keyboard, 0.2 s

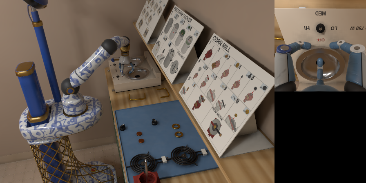R -163 939 1835, -9 100 -1, 33 4 94, 55, tips 0 -35 136, 31 18 137, -31 18 137. Base. Camera 1034, -4 52 86, 100 8 0

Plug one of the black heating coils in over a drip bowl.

> d3 r5 s27 z29 thumb 0 -13 7 index 10 5 4 middle -10 5 4
